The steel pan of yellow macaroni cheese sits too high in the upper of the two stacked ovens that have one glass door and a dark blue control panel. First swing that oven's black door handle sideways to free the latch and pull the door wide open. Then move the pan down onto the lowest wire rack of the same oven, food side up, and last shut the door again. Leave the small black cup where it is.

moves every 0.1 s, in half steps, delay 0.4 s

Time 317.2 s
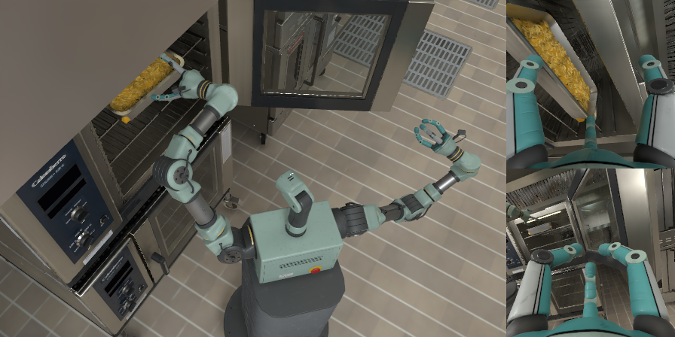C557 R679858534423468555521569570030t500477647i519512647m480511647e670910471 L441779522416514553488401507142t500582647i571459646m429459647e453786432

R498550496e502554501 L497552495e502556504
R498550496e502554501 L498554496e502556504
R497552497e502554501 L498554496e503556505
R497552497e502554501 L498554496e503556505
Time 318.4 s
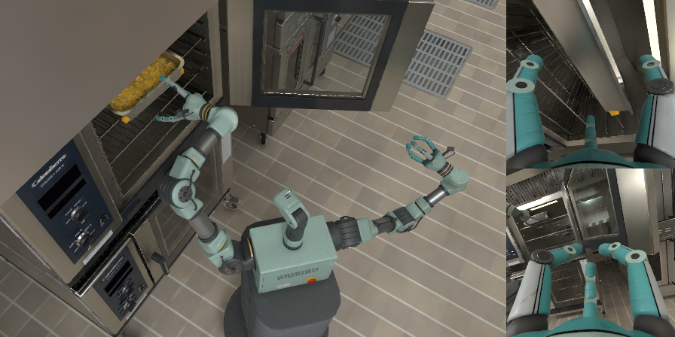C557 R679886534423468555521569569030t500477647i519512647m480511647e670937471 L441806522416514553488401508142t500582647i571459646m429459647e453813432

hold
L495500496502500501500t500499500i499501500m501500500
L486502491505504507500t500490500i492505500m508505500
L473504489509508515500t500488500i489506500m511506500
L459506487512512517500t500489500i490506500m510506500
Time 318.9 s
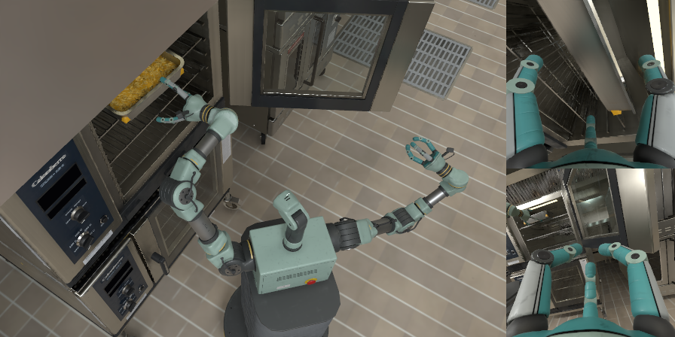C557 R679887534423468555521569570030t500477647i519512647m480511647e670939471 L441807522416514553488401507142t500582647i571459646m429459647e454815432

L450506495513512519500t500493500i492505500m509505500
L445504507t500494500i496502500m504502500
L447502521i497502500m504502500
L448500530502502504500t500500501i491505501m508504501
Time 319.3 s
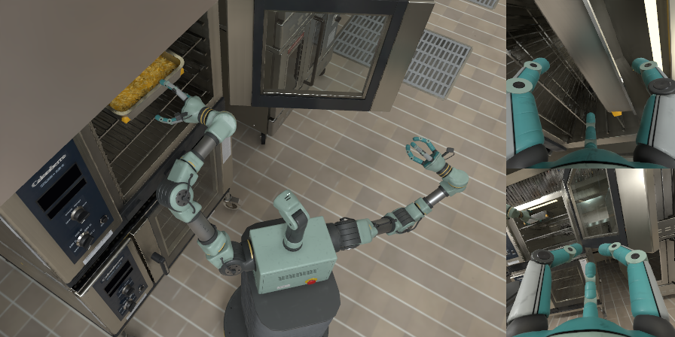C557 R679887534423468555521569569030t500477647i519512647m480511647e670939471 L439807521417509555493400505127t500571647i562464647m438464647e451816431

L449498534t500503500i499500500m501501500
L452498531t500499500i495503500m504503500
L456498526t500488500i487507500m513508500
L467498515t500498499i503499499m498499499
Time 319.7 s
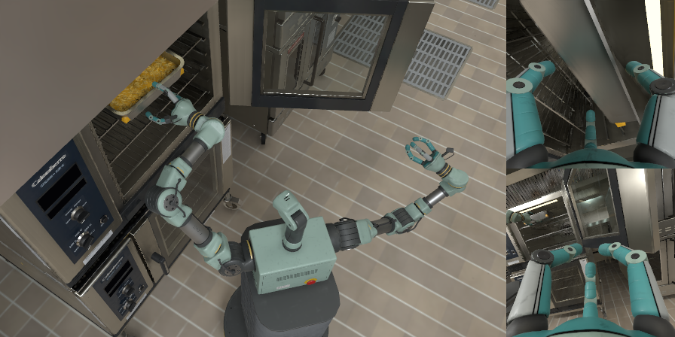C557 R679887534423468555521569570030t500477647i519512647m480511647e670939471 L430808523419501559499400500113t500564647i556468647m444468647e443820429

hold
hold
Lt500502500
hold
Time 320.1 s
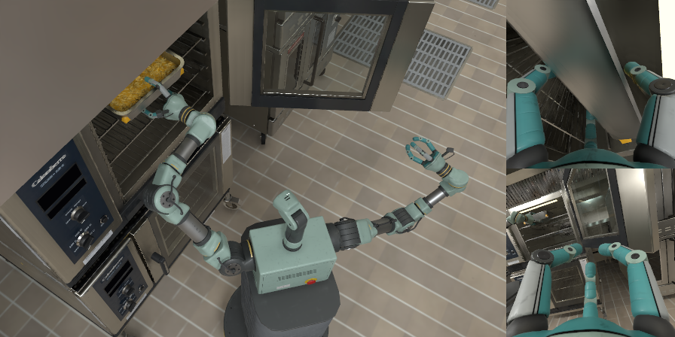C557 R679887534423468555521569569030t500477647i519512647m480511647e670939471 L423808529419500559500400500096t500560647i547473647m453473647e440824432

Lm499499500
L497500497
hold
L496500499
hold
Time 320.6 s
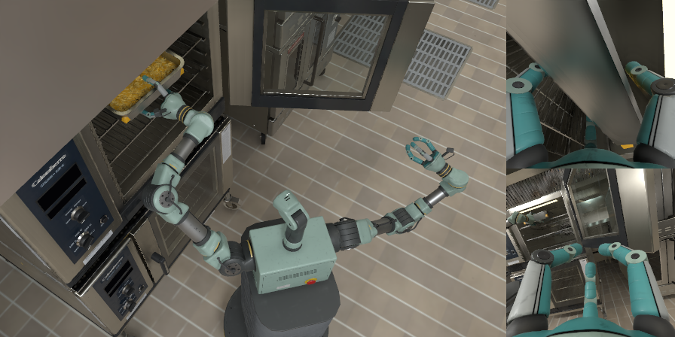C557 R679887534423468555521569569030t500477647i519512647m480511647e670939471 L422808529419500559500400500111t500564647i555469646m445468646e439825433

hold
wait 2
L498500496t500491500i492504500m508504500
Lt500487500i488506500m511506500
Li489506500m511506500
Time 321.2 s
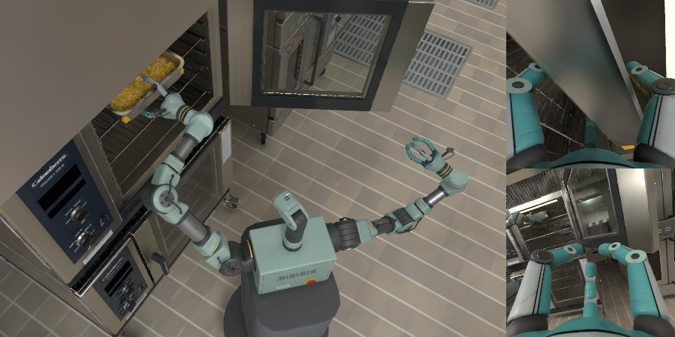C557 R679887534423468555521569569030t500477647i519512647m480511647e670939471 L422808530419500559500400500112t500564647i555469646m445468646e439825433

Lt500494500i489506500m511506500
Lt500497500i489506500m510506500
Lt500497500i489506500m510506500
Lt500494500i490506500m510506500
Lt500489500i496503500m499500500
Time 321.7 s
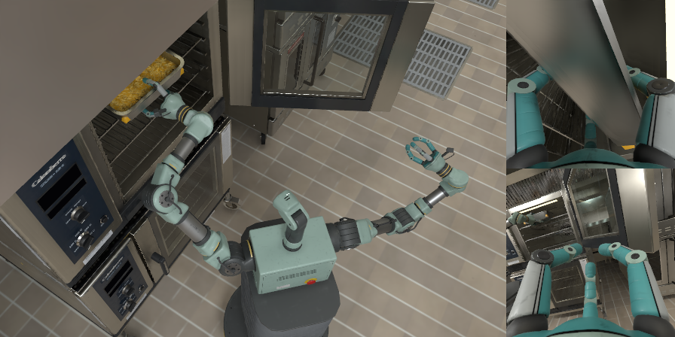C557 R679887534423468555521569569030t500477647i519512647m480511647e670939471 L422808530419500559500400500088t500552647i545474646m455474646e439825433

Lt500488500i496503500
Lt500499499m503503499
Lt500494498i486510496m518511495
Lt500486496i475517490m530518489
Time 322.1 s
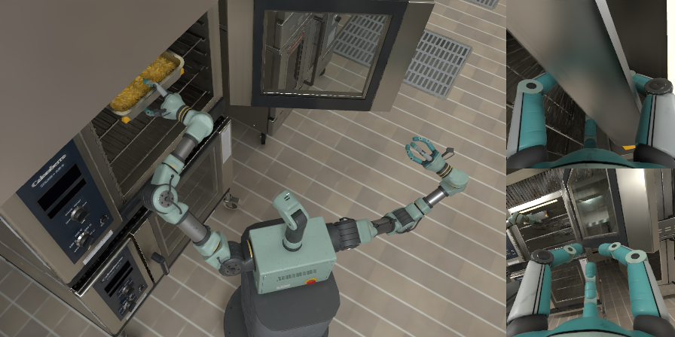C557 R679887534423468555521569569030t500477647i519512647m480511647e670939471 L421808530419500559500400500069t500547647i534479647m465479647e439825433

Lt500479494i471520486m530519487
Li480517490m518516491
Lt500486497i489517494m509516496
Lt500491499i500514499m499513500
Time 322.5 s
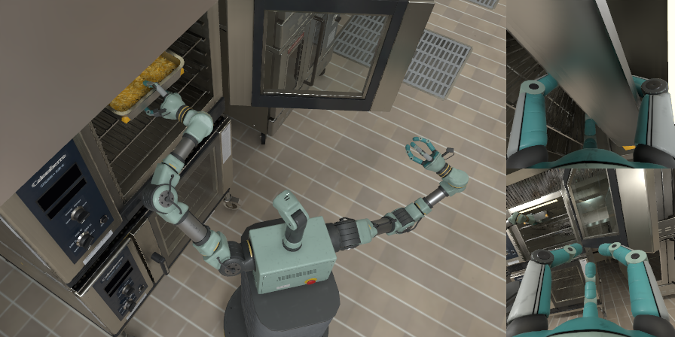C557 R679887534423468555521569569030t500477647i519512647m480511647e670939471 L421809530419500559500400500057t500540646i529480646m471480645e439825433

L502494494t500495500i505512501m494511502
Lt500498500i508511501m492510501
Lt500500501i504507501m496506501
Lt500501501i505506501m495506501
